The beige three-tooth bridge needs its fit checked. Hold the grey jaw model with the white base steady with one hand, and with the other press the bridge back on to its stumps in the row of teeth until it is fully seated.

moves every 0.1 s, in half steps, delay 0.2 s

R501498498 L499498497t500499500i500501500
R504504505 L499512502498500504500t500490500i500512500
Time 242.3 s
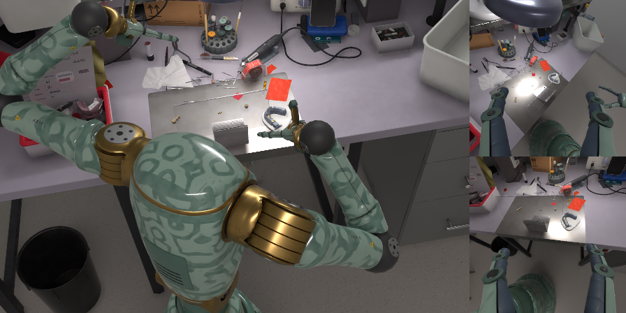C551 R510731455466562571592508538083t500451596i500549597e552747387 L447687486560563549574479436083t500550596i500451597e372693443

R511516517503496499500 L499532511495500509500t500488500i500512500
R518526530504494500500 L497554521490498515500t500489500i500511500
R523532540504494500500 L496570528486498517500t500492500i500510500
R528538548504492500500 L495584534484498521500t500494500i500511500
R530542553507490499500 L493592537482498524500t500495500i500511500
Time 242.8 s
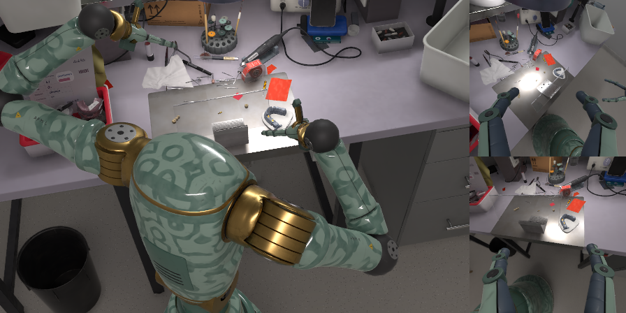C551 R513735461464560571591507541083t500450596i500549597e552747386 L446696489555570546576481438063t500537597i500464597e372693444

R528546557507490499500 L493596537479498525500t500495500i500511500
R528546557505490498500 L495596538480498523500t500494500i500512500
R525546557504492500500 L493596537482498524500t500493500i500511500
R521546557506492501500 L495598534480496523500t500492500i500506500
R518548558507490499500 L494600531480496523500t500490500i500504500
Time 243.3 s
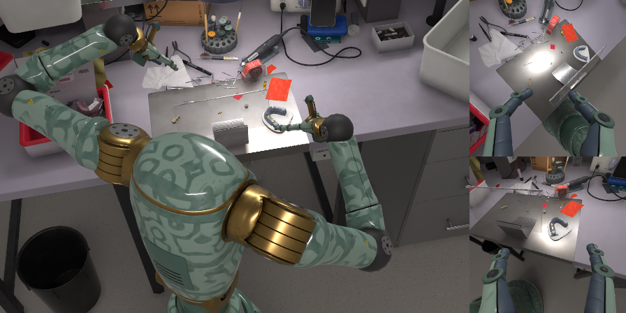C551 R521748477458557570587504549083t500450596i500549597e549749389 L444723500536588532580488442037t500528597i500480597e376695452

R514548558507490499500 L495600529480498523500t500496499i500508498
R504548559506490501500 L497600526480498523500t500485495i500523489
R495550559506492501500 L497600521480498523500t500494498i500507497
R485546551504492500500 L498594515481498522500t500485495i500514492
R480540541504492500500 L499586511482498520500t500503502i500487505e544538529
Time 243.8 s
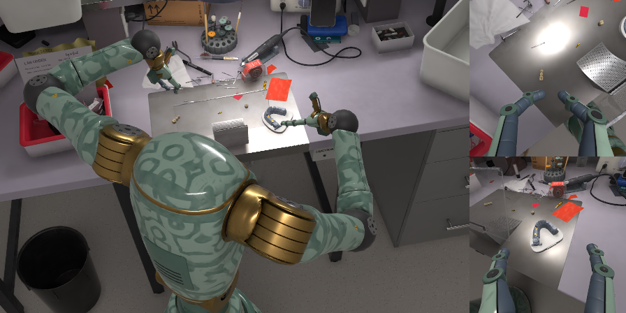C551 R523762494451553569582502557083t500450596i500549597e544749400 L443751509515598514584495446005t500513594i500497593e385707463

R476530530504494500500 L502568505487498516500
R479518518503496499500 L502546501490498510500
R486510508 L499526497494500506500
L499508497
R499498497502500501500 L501500498
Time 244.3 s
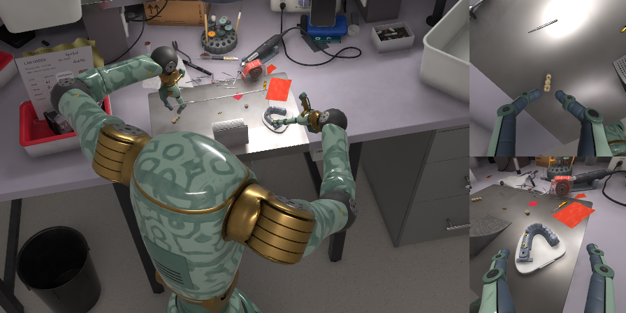C551 R518771503447550568579500562083t500450596i500549597e535747410 L442771511500600500585500447016t500514596i500487596e395716470

hold
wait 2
R500496496
L501494494
R501496494
hold
